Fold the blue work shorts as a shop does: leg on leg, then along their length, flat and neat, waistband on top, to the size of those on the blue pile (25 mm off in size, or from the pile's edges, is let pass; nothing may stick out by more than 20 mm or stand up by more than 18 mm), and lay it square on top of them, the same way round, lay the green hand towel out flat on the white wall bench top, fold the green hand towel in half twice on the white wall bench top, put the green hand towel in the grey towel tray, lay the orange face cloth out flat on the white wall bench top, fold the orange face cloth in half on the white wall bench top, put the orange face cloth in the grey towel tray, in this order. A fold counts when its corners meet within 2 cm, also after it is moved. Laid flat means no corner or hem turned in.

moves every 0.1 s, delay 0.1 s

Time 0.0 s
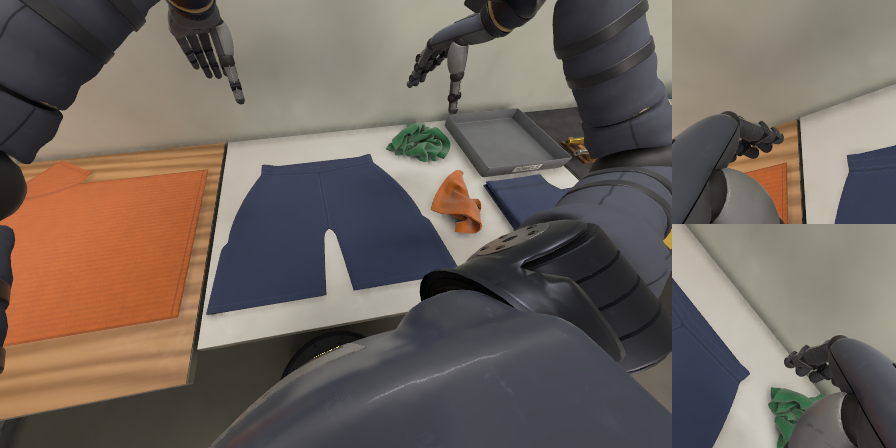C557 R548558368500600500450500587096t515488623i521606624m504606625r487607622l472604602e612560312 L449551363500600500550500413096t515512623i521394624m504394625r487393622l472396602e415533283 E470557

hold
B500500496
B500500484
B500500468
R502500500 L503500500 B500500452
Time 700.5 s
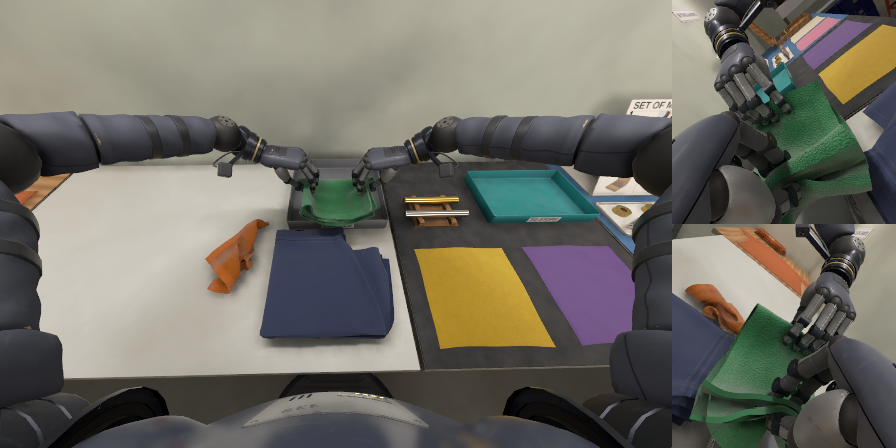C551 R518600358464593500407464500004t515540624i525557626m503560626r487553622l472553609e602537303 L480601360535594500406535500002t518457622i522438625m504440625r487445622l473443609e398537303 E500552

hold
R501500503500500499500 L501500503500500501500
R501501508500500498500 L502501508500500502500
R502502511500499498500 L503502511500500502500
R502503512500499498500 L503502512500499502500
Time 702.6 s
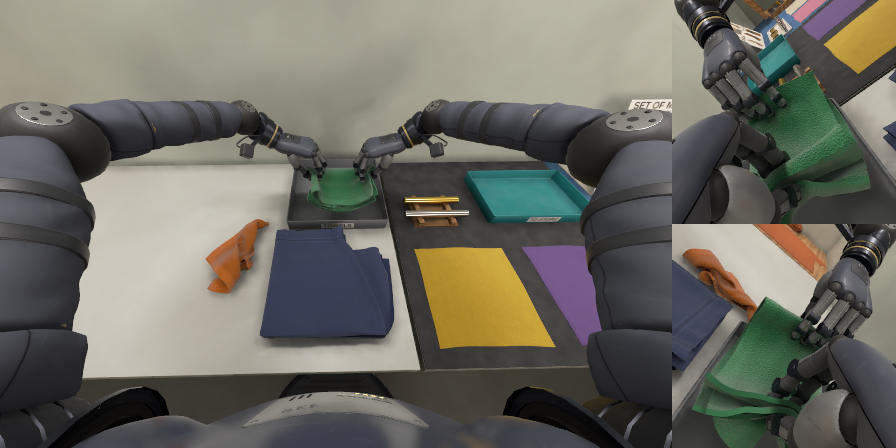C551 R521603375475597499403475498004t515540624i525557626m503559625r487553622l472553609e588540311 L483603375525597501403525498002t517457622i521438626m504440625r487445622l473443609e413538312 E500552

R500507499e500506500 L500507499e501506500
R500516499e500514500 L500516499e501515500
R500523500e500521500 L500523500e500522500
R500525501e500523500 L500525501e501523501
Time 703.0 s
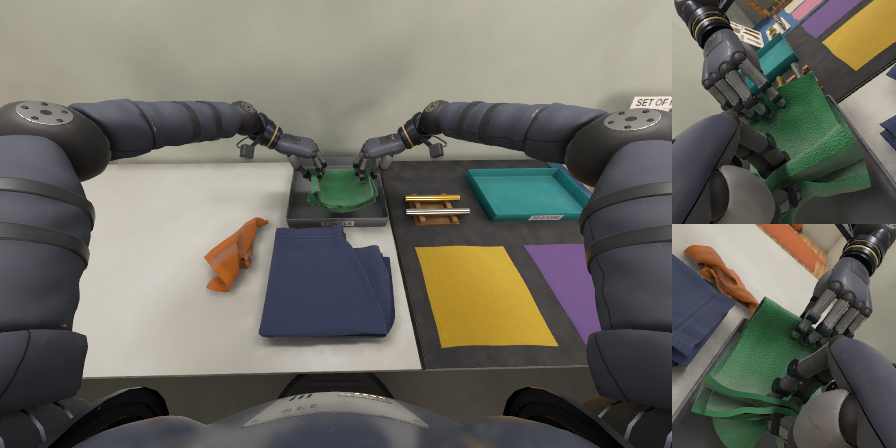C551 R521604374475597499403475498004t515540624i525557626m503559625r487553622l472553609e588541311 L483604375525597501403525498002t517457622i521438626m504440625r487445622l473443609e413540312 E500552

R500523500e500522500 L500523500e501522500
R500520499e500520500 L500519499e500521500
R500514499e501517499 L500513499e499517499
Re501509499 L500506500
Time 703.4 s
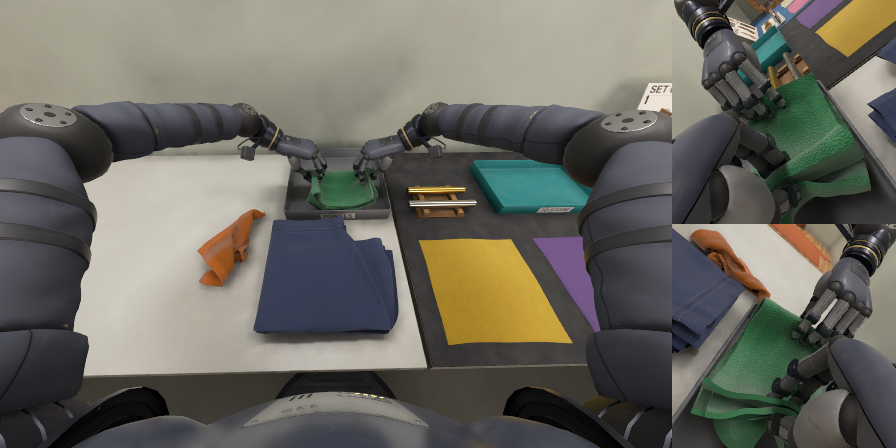C551 R521605374475597499403475498004t515540624i525557626m503559625r487553622l472553609e588541311 L483604375525597501403525498002t517457622i521438626m504440625r487445622l473443609e413539312 E500552

hold
hold
hold
hold
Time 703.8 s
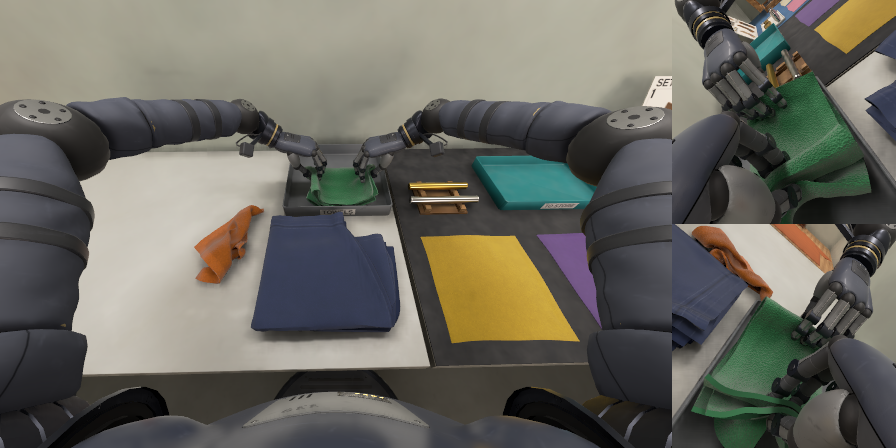C551 R521603374475597499403475498004t515540624i525557626m503559625r487553622l472553609e588539311 L483603375525597501403525498002t517457622i521438626m504440625r487445622l473443609e413538312 E500552

hold
hold
R500503501500500498500 L500503501500500502500
R500506503501500496500 L500506502499500504500
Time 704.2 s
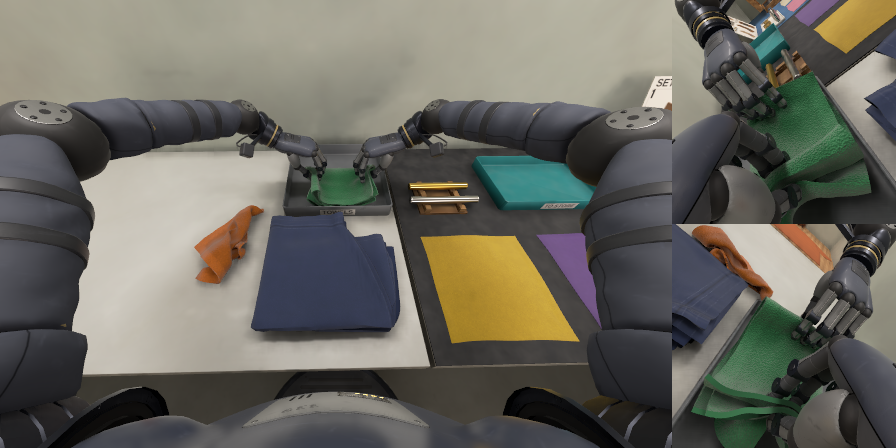C551 R521603374476597499403476498004t515540624i525557626m503559625r487553622l472553609e588539311 L483603375524597501403524498002t517457622i521438626m504440625r487445622l473443609e414538312 E500552

R499507505501500496500 L500508504500500504500
R498506506501500497500 L499507506500500503500
R498506506 L498505506500500502500
R497505507501500499500 L498504507501500501500
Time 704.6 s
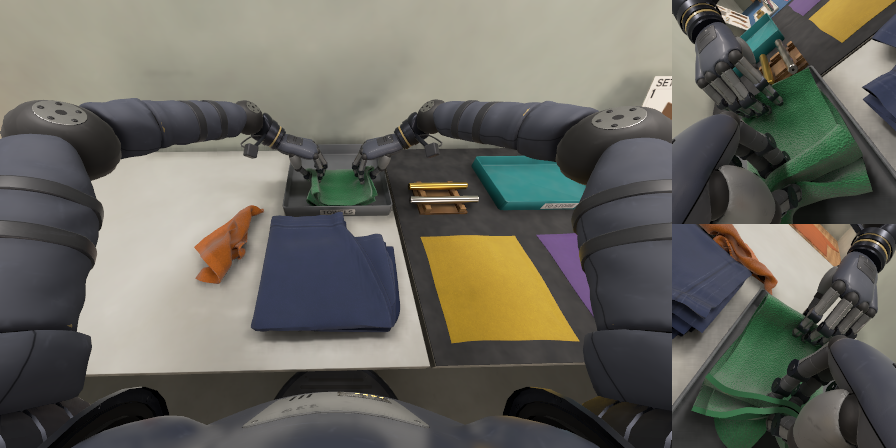C551 R521606377481598500402481497004t515540624i525557626m503559625r487553622l472553609e584540313 L483606377519598500402519498002t517457622i521439626m504440625r487445622l473443609e417539313 E500552

R497504507501500499500 L498504507501500501500
R497504507501500498500 L497504507501500502500
R497504508 L497504508
R497504508 L498504508501500501500
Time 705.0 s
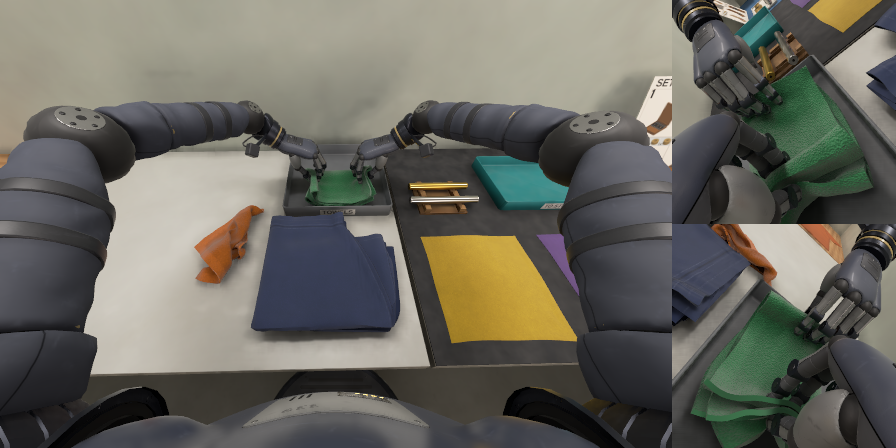C551 R520608380483598501402483497004t515540624i525557626m503559625r487553622l472553609e580543315 L482608380517598502402517498002t517457623i521439626m504440625r487445622l473443609e420541314 E500552

R497504507501501499500 L498504507501500501500
R498504507501501498500 L498504507501500502500
R498503507501500498500 L498504507501500502500
R497504507501500498500 L498504507501500502500
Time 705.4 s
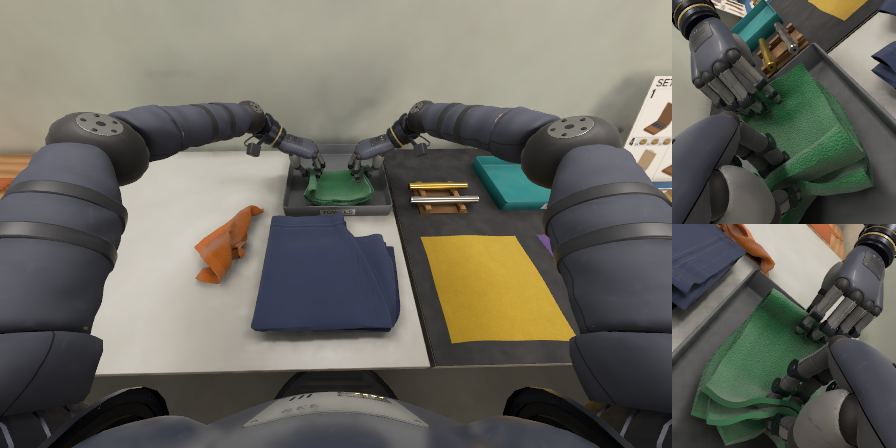C551 R519610383484599502401484498004t515540624i525557626m503559625r487553622l472553609e575545316 L481610384516599503401516498002t517457623i521439626m504440625r487445622l473443609e423544316 E500552

R497505508502500498500 L497504508501500502500
R497505507 L498504507
L499503504501500501500
hold
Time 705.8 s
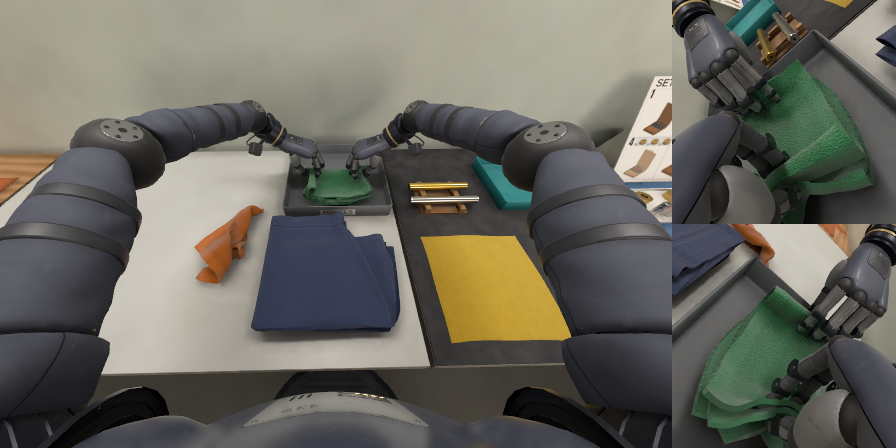C551 R518612386486599504401486497004t515539624i524556626m503559625r487553622l472553609e571547317 L480612387514599504401514499002t517457623i521439626m504440625r487445622l473443609e426546316 E500552

hold
hold
R500502503501500499500 L498501502
R500504505 L497503505501500501500
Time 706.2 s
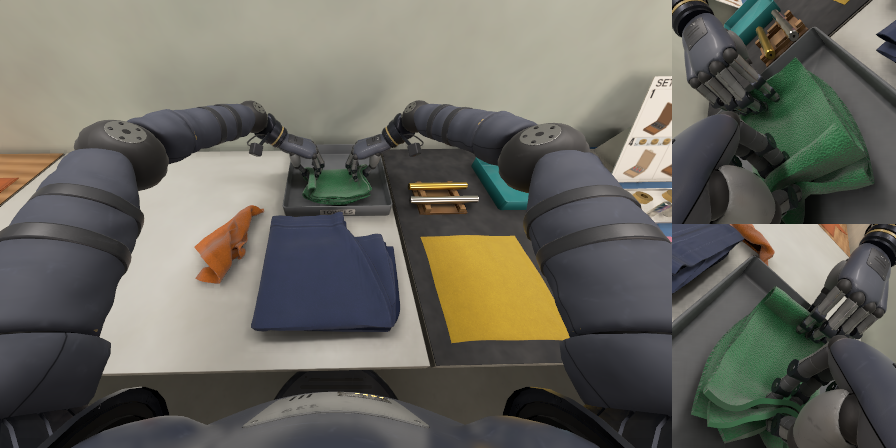C551 R518612387486599504401487497004t515539624i524556626m503559625r487553622l472553609e571548317 L480612387513599504401513499002t517457623i521439626m504440625r487445622l473443609e426546317 E500552

R499505505 L498505505
R499505505501500499500 L498505505
R500505505 L497505505501500501500
R502505505501500500500 L497505504
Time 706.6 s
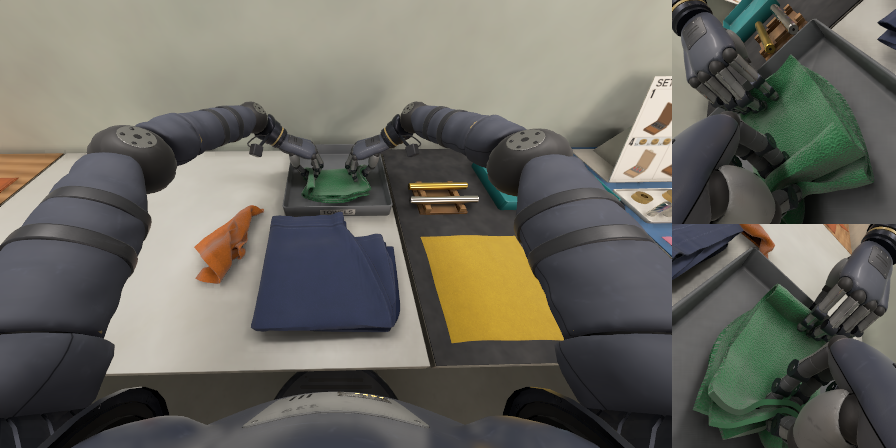C551 R517614389488599506401488497004t515539624i524556626m503559625r487553623l472553609e567551318 L478614389512599505401513499003t517457623i521439626m504440625r487445622l473443609e429549317 E500552

R502506504 L497506504501500500500
R503507504501500501500 L497507504501499499500
R503507502 L497507501500499499500
R503507500 L497506500
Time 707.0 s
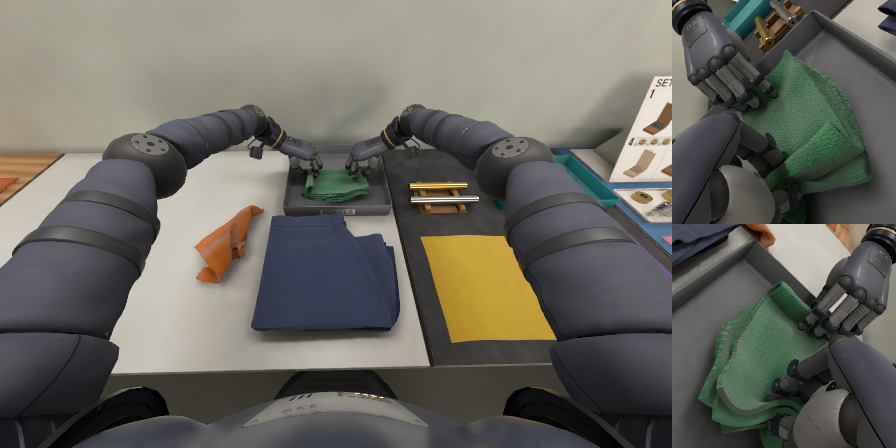C551 R518616390486599506401486496004t515539624i525556626m503559625r487553623l472553609e566554318 L478616391513599507401513499003t517457623i521439626m504440625r487445622l473443609e430552317 E500552

L497505500
hold
R502505500499500499500
hold
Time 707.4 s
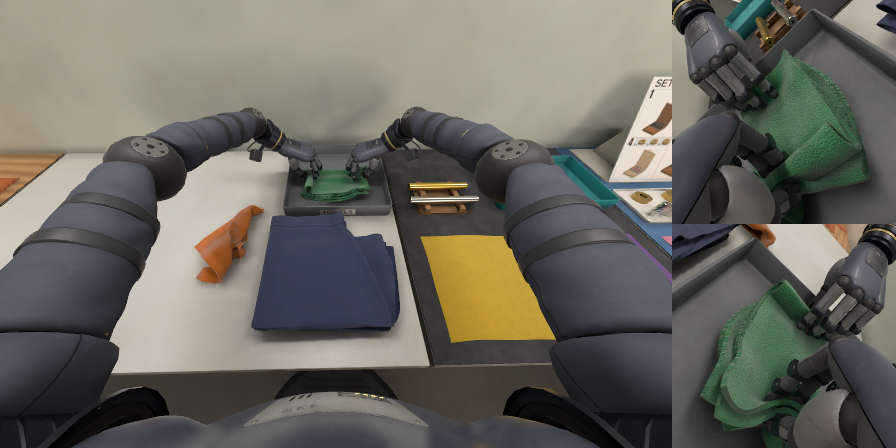C551 R518617390486599507401486496004t515539624i525556626m503559625r487554623l472553609e566554318 L478617391514599507401514498003t517457623i521439626m504440625r487445622l473443609e430552318 E500552

hold
hold
R500501501500500500500 L500501501500500500500
hold
hold
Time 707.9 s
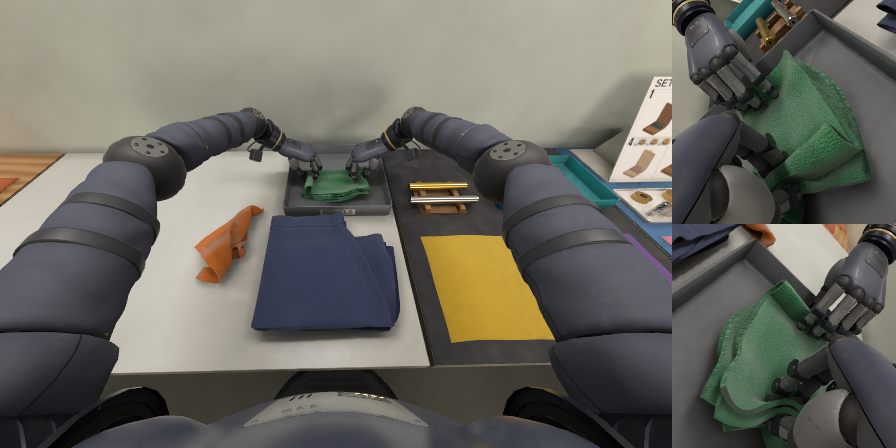C551 R518616390485599506401486496004t515539624i525556626m503559625r487553623l472553609e565554318 L478616391515599507401515499003t517457623i521439626m504440625r487445622l473443609e430552317 E500552

hold
R500500501500500500500 L500500501500500500500
hold
hold
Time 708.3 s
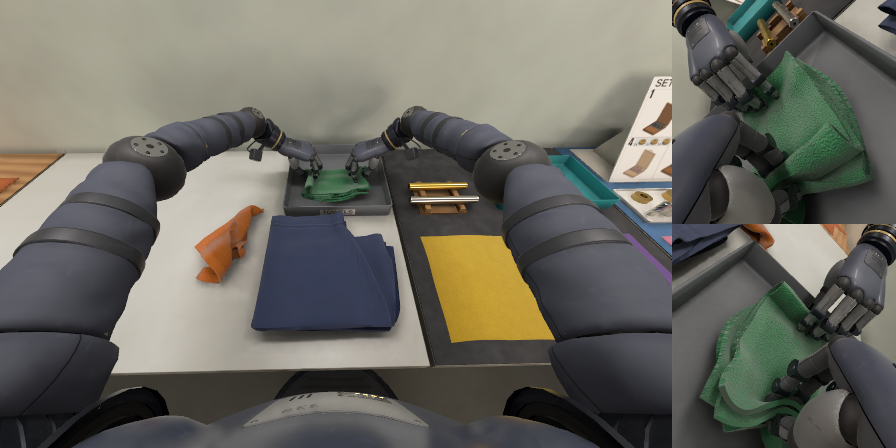C551 R518616390485599506401485496004t515539624i525556626m503559625r487553623l472553609e565554318 L478616391515599507401515499003t517457623i521439626m504440625r487445622l473443609e430552317 E500552

hold
R500502500i495480491 L499502500t502473486i499520493m500508497
R502504500t503527488i495484494m501491497r501499499l500502500 L498503500499500501500t501476488i499517493m500507497
R503505500500501499500t501509496i497494497m501496498r501503499l500506500 L497504500t501478490i500516494
R503504501t501497500i498501499m501499500r501506499l500506500 Lt501484493i501513495m501505498r500499500l500499500
R503503501t501495500i499503499m501500500r500506499l499507500 L497503500t499499499i501506499m501501500r500495500l500495500
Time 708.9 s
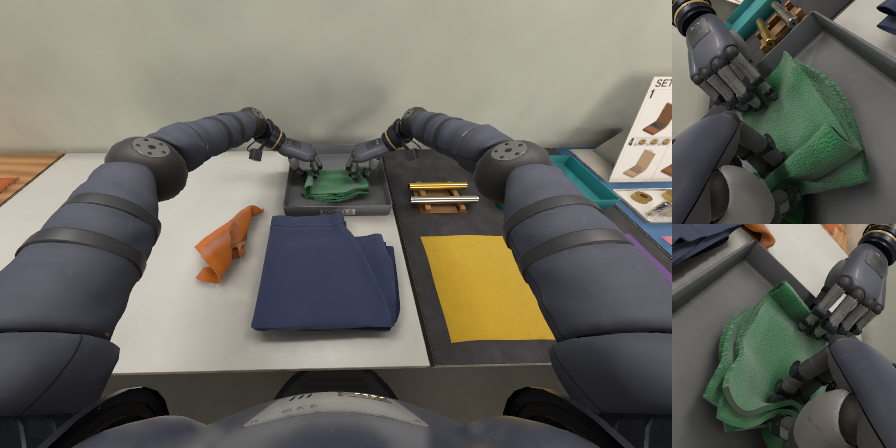C551 R518617390485599506401486497006t514538624i522557626m503560625r488555622l473556609e566554318 L477617391514599506401515499003t517458623i521439626m503440625r487445622l473443609e430553318 E500552

R503503501t501493500i498504499m501502499r500507499l500507500 L496503500t498509501i500501499m500499500r500494500l500494500
R504503501t501494500i499504500m501502499 L495502500t497511501i500499499m500498500r500493499l500493500
R504503500t501494500i499505500m501504499r500504500l501505500 L496502500t497512501i500498499m500497500r500494500l500494500
R504502500i499505500m501504500r500504500l500505500 L496502501500500501500i500497500m500497500
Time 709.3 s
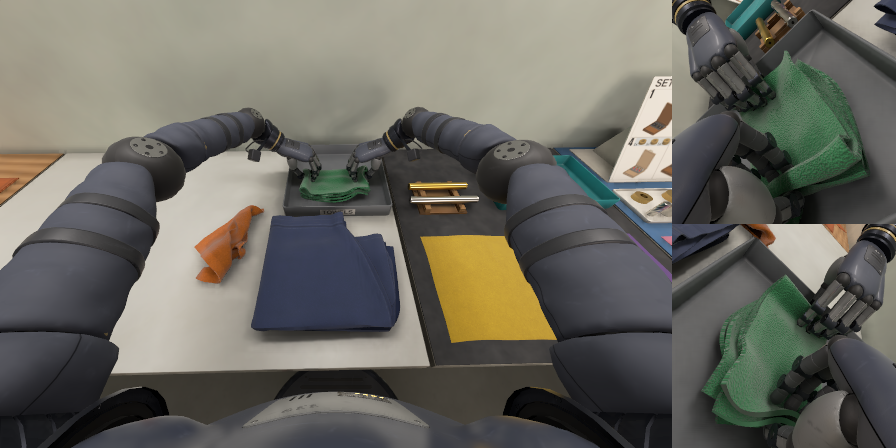C551 R519617390486599506401486497018t515531624i521563625m504563625r488563621l472564609e567554318 L476617390514599506401514499015t516467624i521437625m504437625r487438621l473436609e429552317 E500552

R503502501t500497500i499505500m501504500r500504500 L496503500t500505500i499496500m500496500r500496500l500496500
R503503501i500504500m500503500l500503500 L496502500i499496500
Lt501500500
Ri500501500
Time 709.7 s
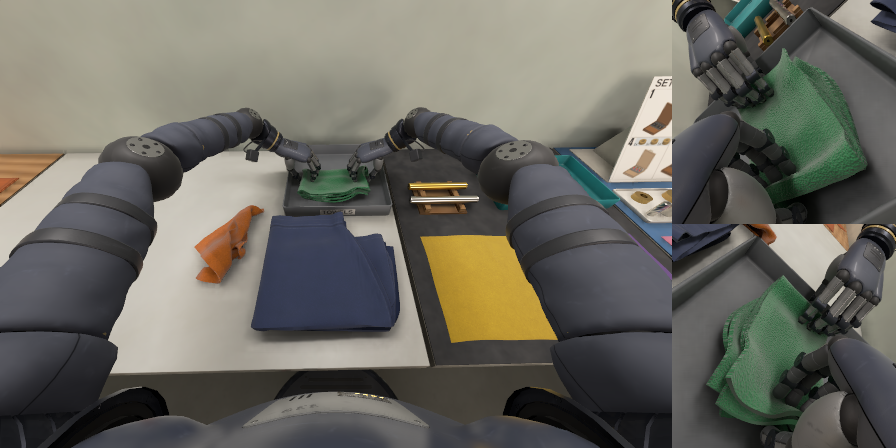C551 R521617390486599506401486497026t515527624i521569625m505569625r488567621l472568609e568554318 L475617391514599507401514499026t515473624i521432625m504431625r487434622l473432609e428552317 E500552

Rm500499500 Li500501500
Ri500499500 Lm500502500
Rm500498500 Li500502500
Ri500498500
Ri500498500m500497500 Li500502500m501503499
Ri500498500 Li500502500
R501501500t500498500i500499500m499499500r500502500l500502500 Li500503500
R504498500m499500500 L498499500m500503500
R507496501t500498500i500501500m499501499l500503500 L497495500m500503500
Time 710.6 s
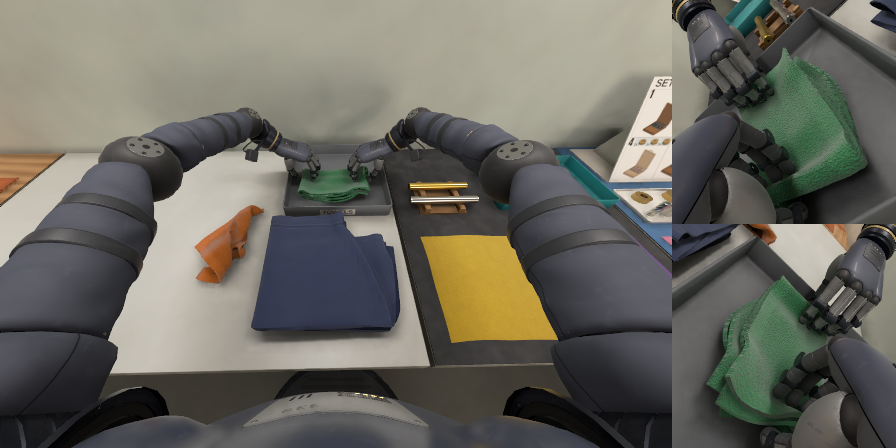C551 R521617390486599506401486497028t515526624i521569625m504568626r488569621l473570609e568553318 L475617390514599507401514499025t515472624i521433626m505432625r487433621l473432609e428552317 E500552

R508493501 L496493500m500504499
R508491500t500499500m500500499r500501500 L495491500
R507490500 L494490500
R505490499m501500500 L495490499i500499500m499501500
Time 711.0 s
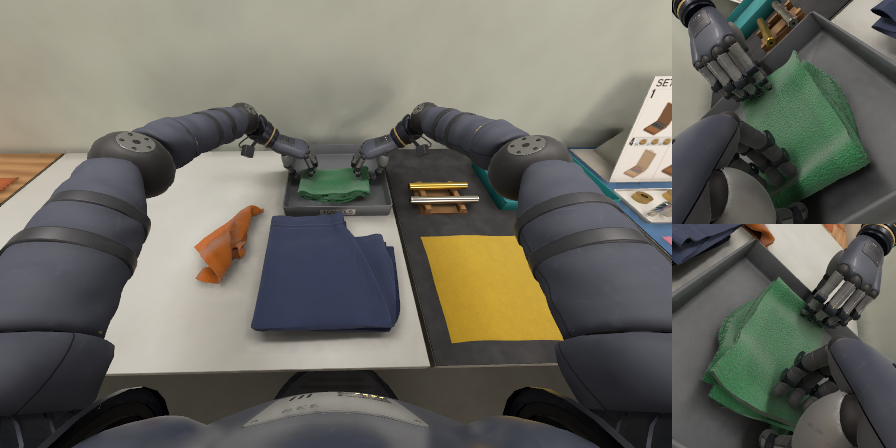C551 R525613390486599506401486497030t515525624i521569625m503569625r488570621l473572609e571551317 L473613390513599506401514499022t515472624i521435626m505436624r487433621l473432609e426549316 E500552

R505490498 L496490498m499498501
R505490498 L495490497
R504490497 L495490497
R503490497 L496490497
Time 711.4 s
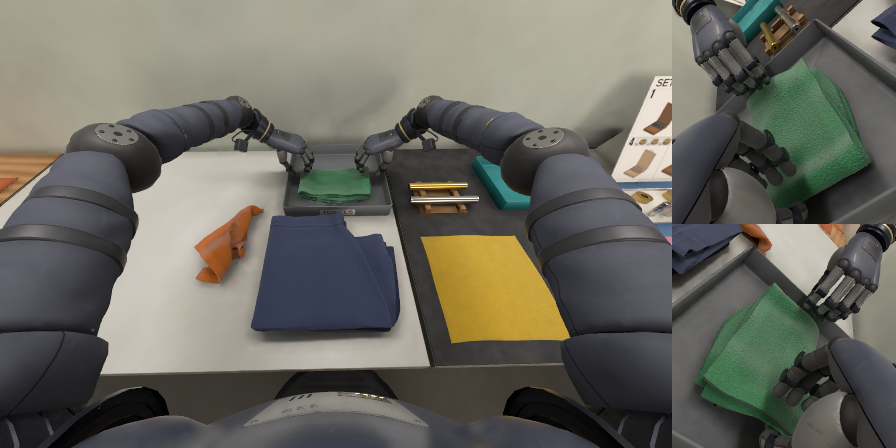C551 R526609389486599506401486497030t515524624i521569625m504569625r488570621l473572609e574548316 L471609389514599506401514499023t515472624i521434626m504434625r487433621l473432609e423546316 E500552

R503490496 L496490497
R502490496 L496490496
R501490496 L497490496
R501490495 L497489496
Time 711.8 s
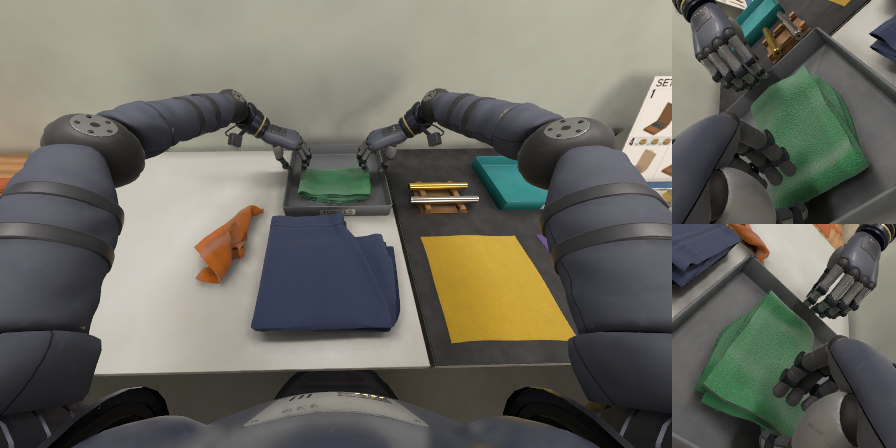C551 R527605388486599506401486497030t515524624i521569625m504569625r488570621l473572609e577544315 L469604388514599507401514499023t515472624i521434626m504434625r487433621l473432609e419542314 E500552

R502489495 L497490495
R502490495 L497489495
R501490496 L498490495
R501491496 L499491496
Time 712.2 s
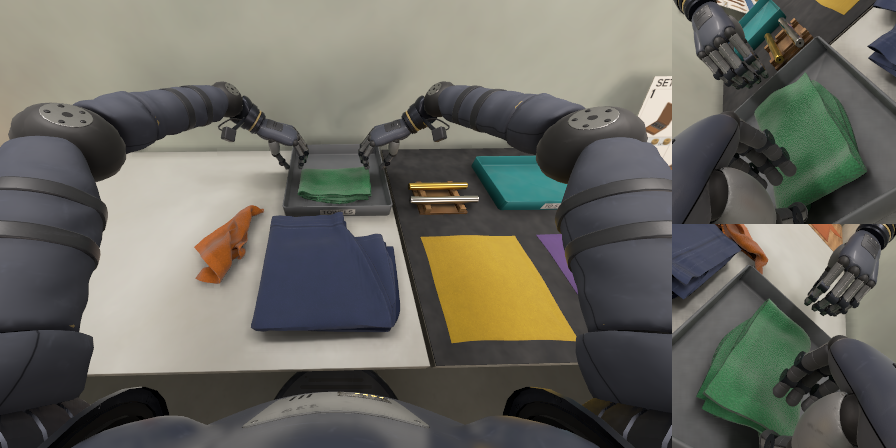C551 R528600386486599506401486497030t515524624i521569625m504569625r488570621l473572609e581540314 L468600386513599506401514499023t515472624i521434626m504434625r487433621l473432609e416538313 E500552

R501494497 L499494497
hold
hold
hold
R497500502499500501500t500496500i500504500m500504500r500503500l500503500
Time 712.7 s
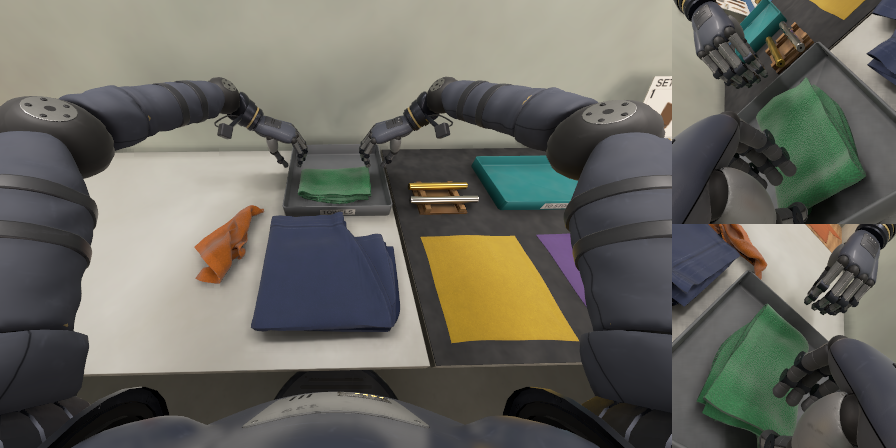C551 R528599385486599506401486497030t515524624i521569625m504569625r488570621l473572609e582539313 L468599385513599506401514499023t515472624i521434626m504434625r487433621l473432609e415537312 E500552

R495500503499501502500t500495500i500505500r500504500l500504500
R494501503499502502500t500493500i500507500m500507500r500507500l500507500
R495501503499502502500t500496500i500503500m500503500r500504500l500504500
R495500503499501502500t500493500i500506500m500507500r500507500l500507500
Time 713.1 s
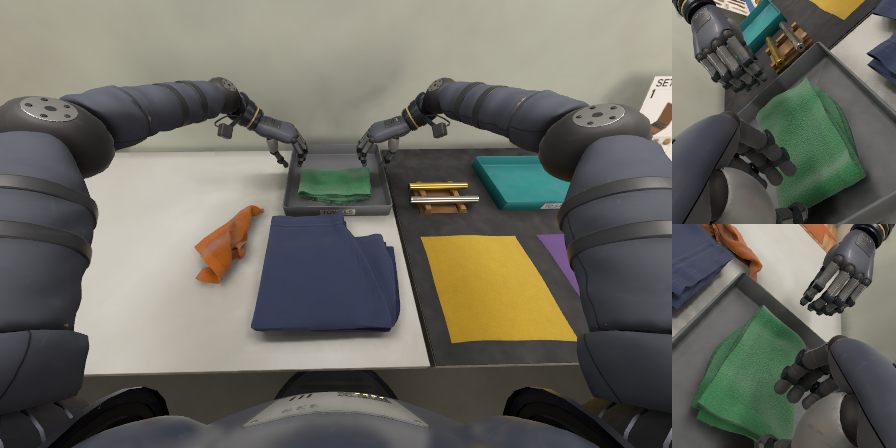C551 R526599386484599505401484499041t515519624i521575625m504575625r488575621l473577610e580540314 L468599385514599506401514499023t515472624i521434626m504434625r487433621l473432609e415537312 E500552

R494500503499501503500t500497500i500503500m500503500r500503500l500503500
R494501503499502503500t500492500i500508500m500508500r500508500l500507500
R495502503499502503500t500497500i500503500m500503500r500503500l500503500
R495502503500502503500t500490500i500510500m500509500r500509500l500508499
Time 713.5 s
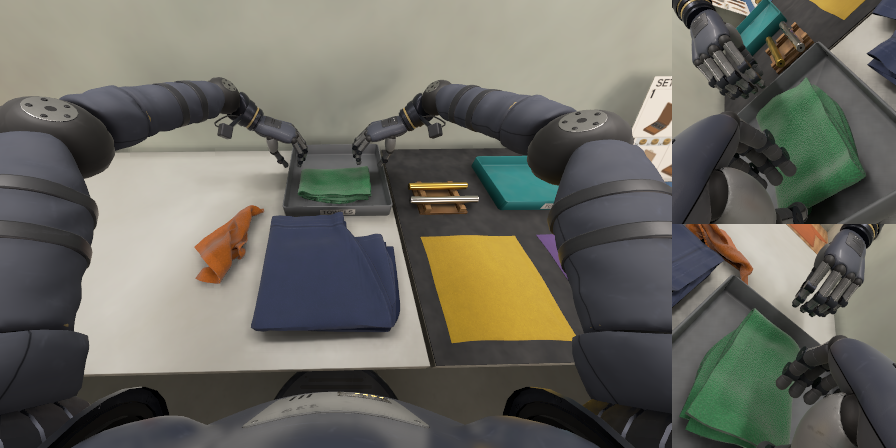C551 R524599388480598504402480502053t515513624i521581625m504581625r487582621l472584610e578543315 L468599385514599506401514499023t515472624i521434626m504434625r487433621l473432609e415537312 E500552

R495501503499502503500t500497500i500503500m500503500r500503500l500502500
R495501503499502504500t500490500i500510500m500510500r500510500l500508498
R494502503499503504500t500497500i500502500m500503500r500503500l501500500
R495504502499503504500t500489500i500510500m500511500r500510500l500507497
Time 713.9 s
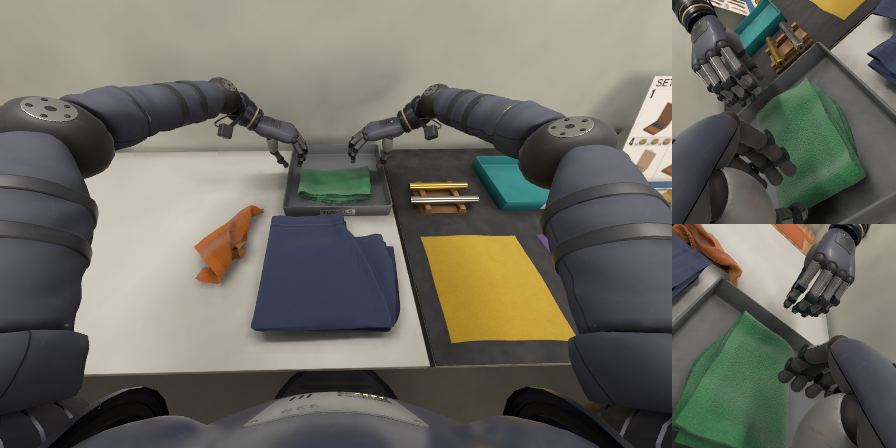C551 R521600389475597503403475505069t515505625i521589626m504589625r487589622l472590609e577545316 L468599385514599506401514499023t515472624i521434626m504434625r487433621l473432609e415537312 E500552

R496504502499502504500t500490500i500509500m500509500r500509500l500508497
R497505502l500507497
R497505501500500502500m500504500l500503499
R497506501l500502499
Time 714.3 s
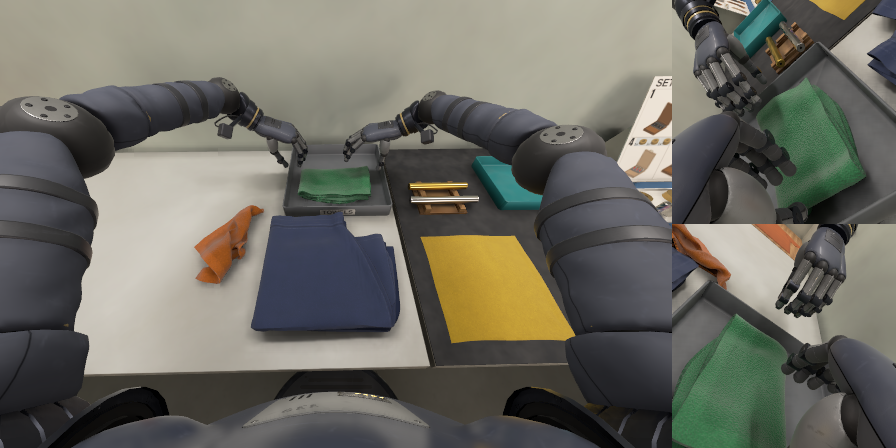C551 R519602390471596503405471508089t514494625i521599626m504598625r487599622l473597606e576548316 L468599385514599506401514499023t515472624i521434626m504434625r487433621l473432609e415537312 E500552

R498506501500500501500l500501500
R499507500l500502499
R499507500500500501500
R499507500
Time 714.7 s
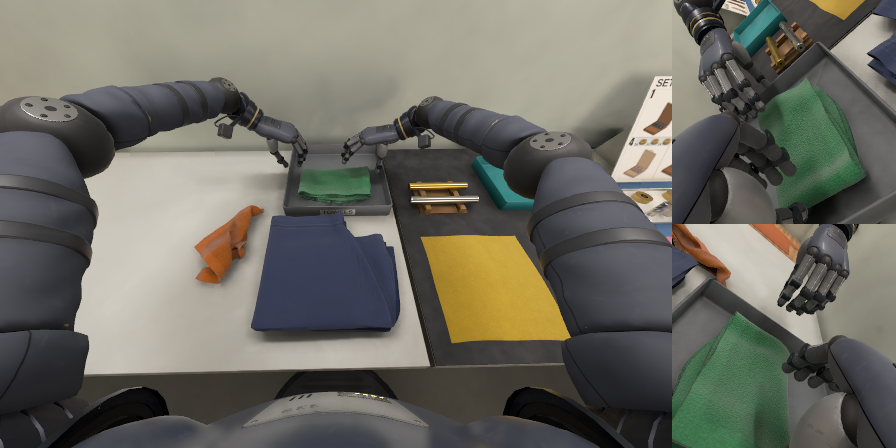C551 R519605390469595503405469508090t514494624i521599626m504599625r487599622l472599605e575551316 L468599385514599506401514499023t515472624i521434626m504434625r487433621l473432609e415537312 E500552

R500506500
R500503500
hold
hold
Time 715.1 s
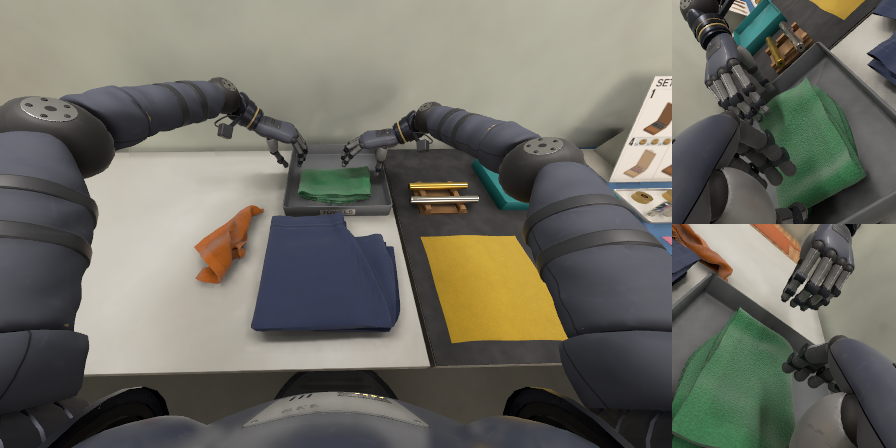C551 R518607390469595503405468508090t514494624i521599626m504599625r487599622l473598606e574552316 L468599385514599506401514499023t515472624i521434626m504434625r487433621l473432609e415537312 E500552

hold
R500503498500500501500
R500505497
R500506497500500501500
R500505497
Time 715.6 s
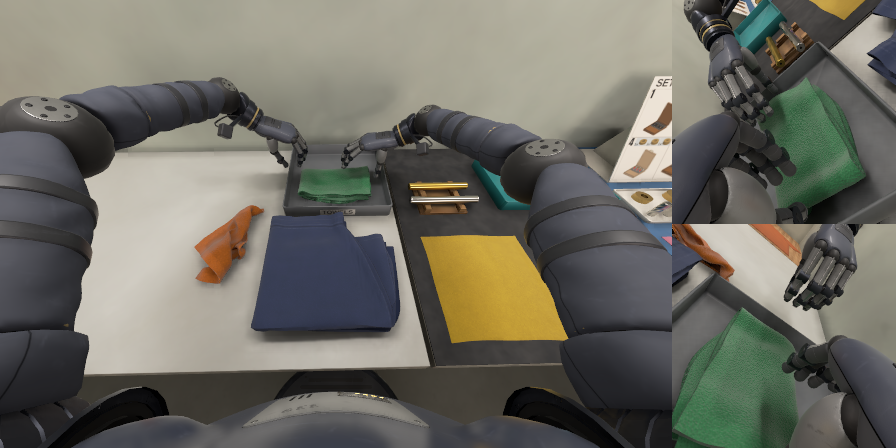C551 R518609389467595503406467508090t514494624i521599626m504599625r487599622l473598606e575553316 L468599385514599506401514499023t515472624i521434626m504434625r487433621l473432609e415537312 E500552

R500506497500500501500
R500506496
R500506496501500501500
R500505496501500502500
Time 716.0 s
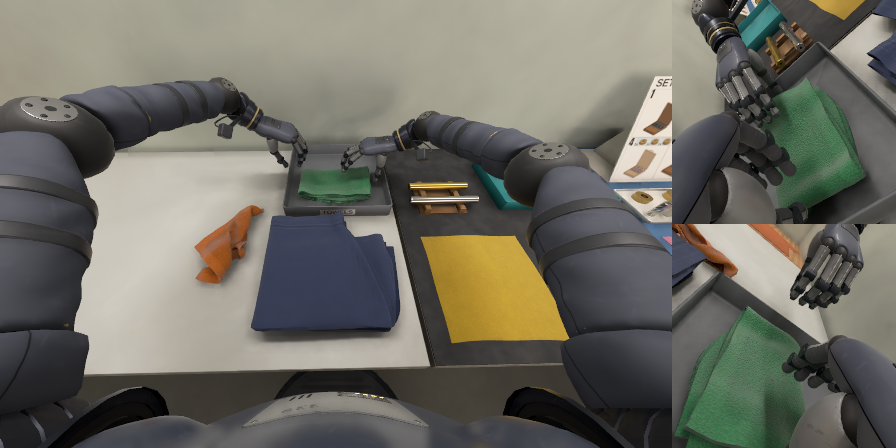C551 R518611388466594503406466507090t514494624i521599626m504599625r487599622l473598606e578554315 L468599385514599506401514499023t515472624i521434626m504434625r487433621l473432609e415537312 E500552

R500505496500500502500
R500505496500500502500
R500505495500500502500
R500504495500500502500
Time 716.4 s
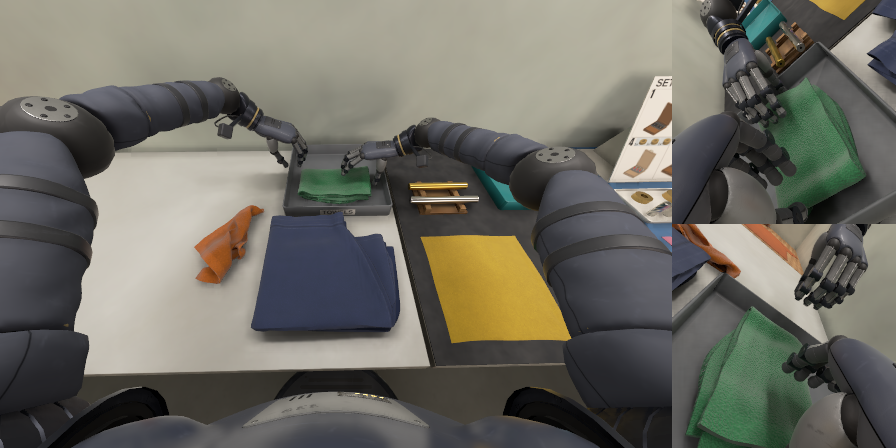C551 R518613386463593503407463507090t514494624i521599626m504599625r487599622l473598606e580555315 L468599385514599506401514499023t515472624i521434626m504434625r487433621l473432609e415537312 E500552

R500504495500500503500
R500503495500500503500
R498502495500500504500
R496499497501500505500
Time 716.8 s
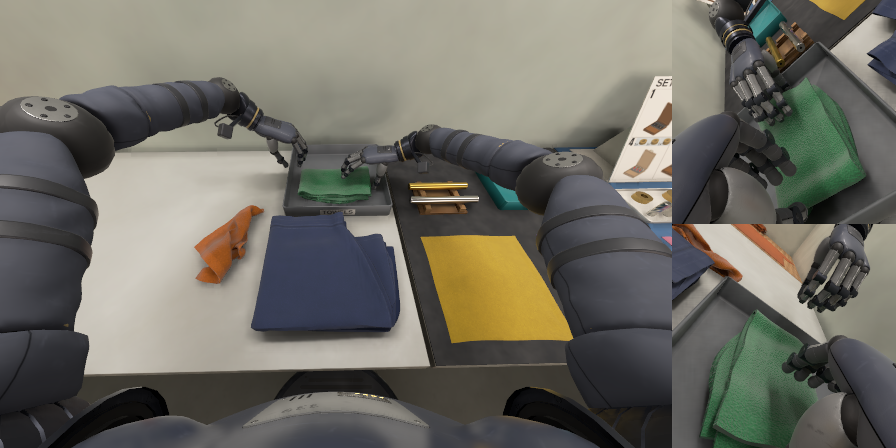C551 R517615384459591503409459507090t514494624i521599626m504599625r487599622l473598606e583557314 L468599385514599506401514499023t515472624i521434626m504434625r487433621l473432609e415537312 E500552

R496497497501500506500
R497496497500500506500
R498496497500500505500
R498495497500500504500
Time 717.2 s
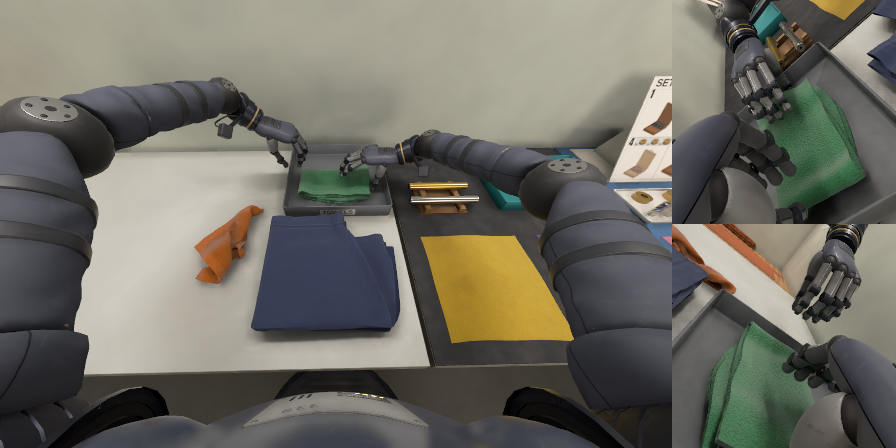C551 R516613383452587504413452507090t514494624i521599626m504599625r487599622l473598606e585559313 L468599385514599506401514499023t515472624i521434626m504434625r487433621l473432609e415537312 E500552

R498496495501500504500e506497498
R497498495501500503500e506498497
R498499497500500502500
hold
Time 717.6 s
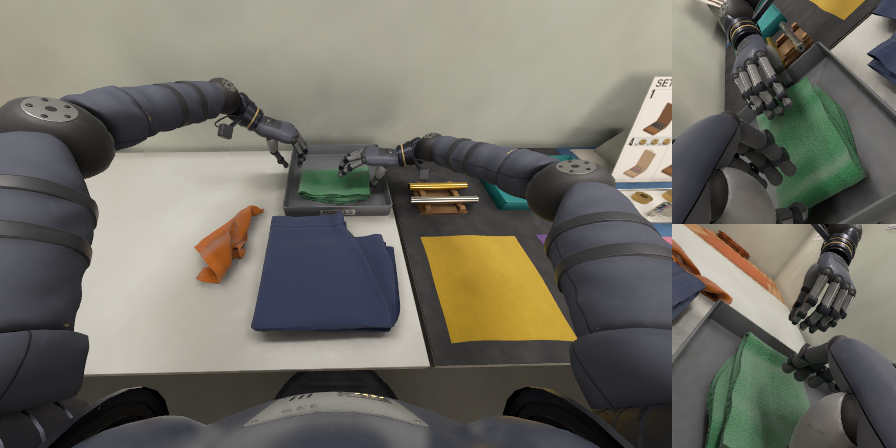C551 R515612381448585505415448507090t514494624i521599626m504599625r487599622l473598606e587559312 L468599385514599506401514499023t515472624i521434626m504434625r487433621l473432609e415537312 E500552

hold
R500501498
R499501497
R499501498
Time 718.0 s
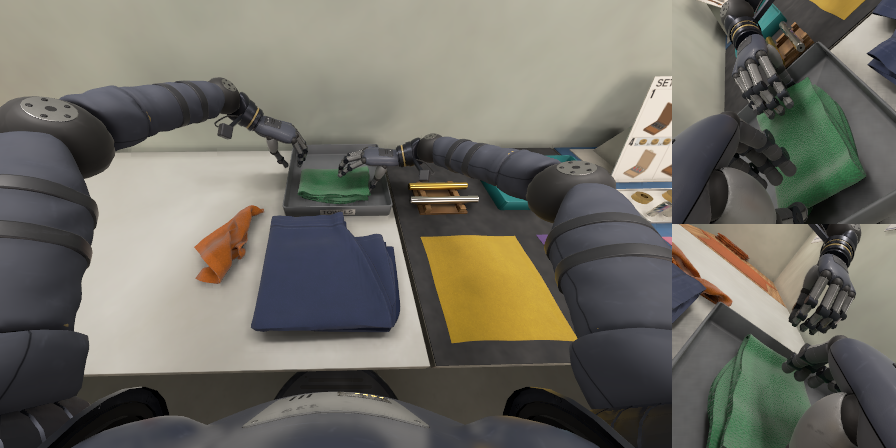C551 R515612381448585504415447507090t514494624i521599626m504599625r487599622l473598606e588559312 L468599385514599506401514499023t515472624i521434626m504434625r487433621l473432609e415537312 E500552

R499502499
R499503499
R500503499
R500503500
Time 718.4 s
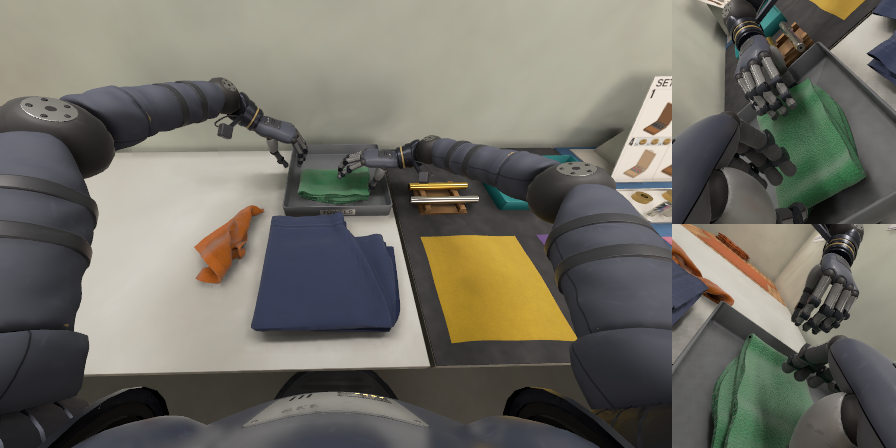C551 R514613380448585504415447507091t514494624i521599626m504599625r487599622l473598606e588559312 L468599385514599506401514499023t515472624i521434626m504434625r487433621l473432609e415537312 E500552

R500503500
Rt501500500
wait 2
R501502498
R501501496
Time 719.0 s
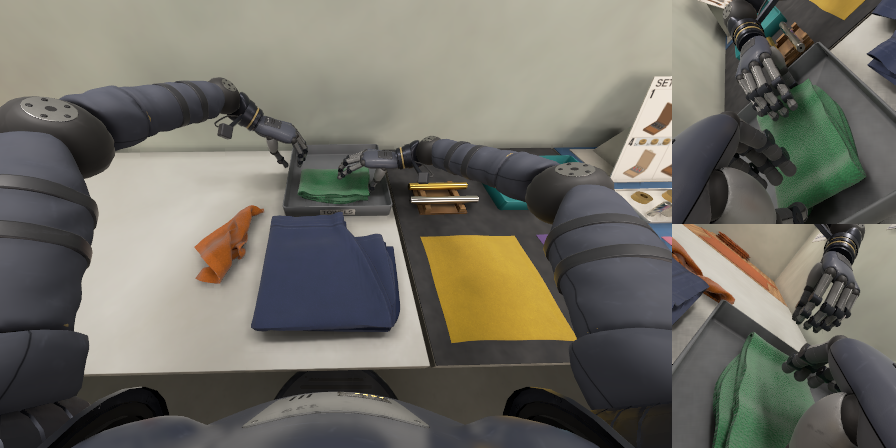C551 R514613381448585505415448507090t514495625i521599626m504599625r487599622l473598606e588559312 L468599385514599506401514499023t515472624i521434626m504434625r487433621l473432609e415537312 E500552

R501501496
R502501496t503499499
R502501495t504498499
R501501495
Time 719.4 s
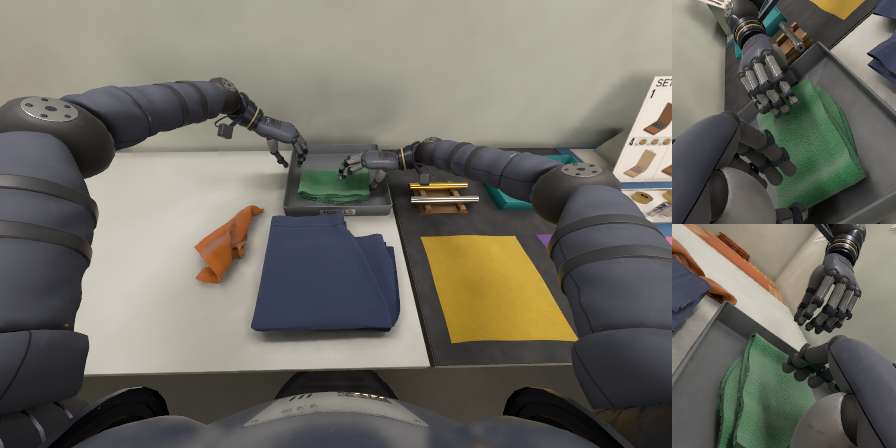C551 R515614379448585505415448507088t513496624i521599626m504599625r487599622l473598606e590559311 L468599385514599506401514499023t515472624i521434626m504434625r487433621l473432609e415537312 E500552

R501501495t504497500
R501501495t504497500
R501501495t505497500
R501501495t505496500
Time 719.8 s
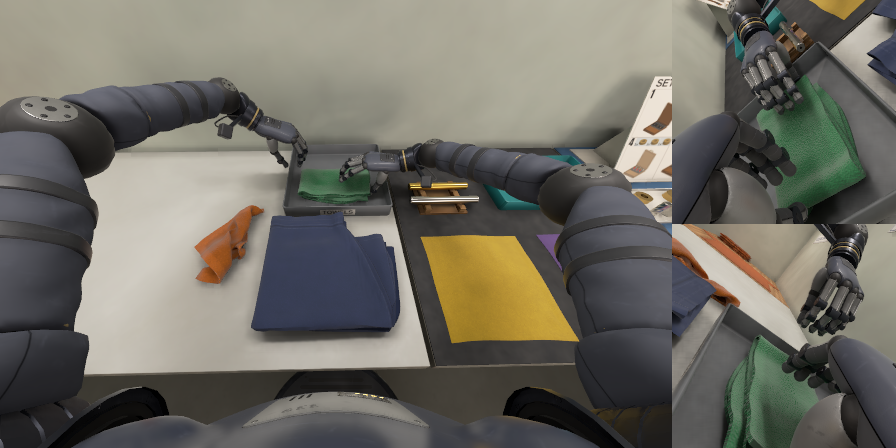C551 R516614377448585505415448507088t513496624i521599626m504599625r487599622l473598605e592558310 L468599385514599506401514499023t515472624i521434626m504434625r487433621l473432609e415537312 E500552

R501501495
R501501495t505496499
R501501495
R501501496t506496499
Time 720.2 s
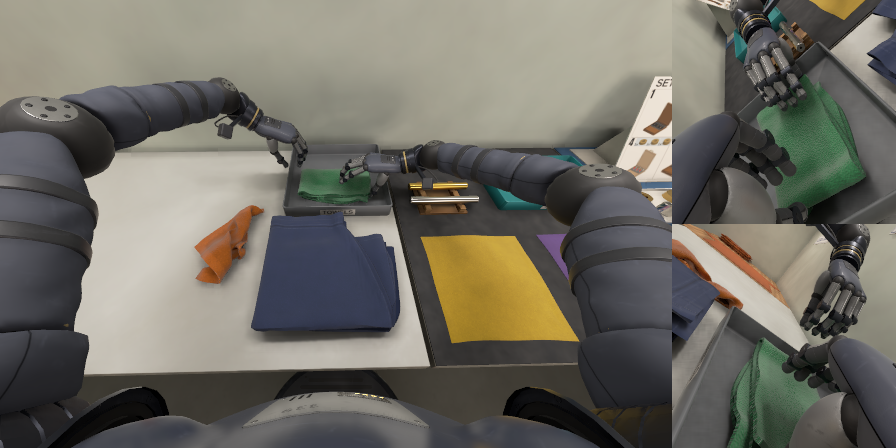C551 R516614375448585505415448506089t514496625i521599626m504599625r487599622l473598605e594558309 L468599385514599506401514499023t515472624i521434626m504434625r487433621l473432609e415537312 E500552

R500501497t506495499
hold
hold
hold
Rt505496500
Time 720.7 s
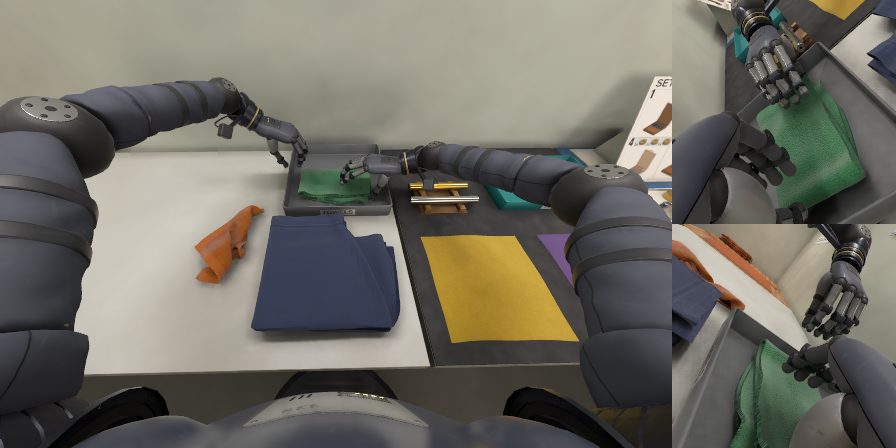C551 R516613374448585505415448506090t515494624i521599626m504599625r487599622l473599605e595558309 L468599385514599506401514499023t515472624i521434626m504434625r487433621l473432609e415537312 E500552

R501501498
R502501497
R502501496
R502501495
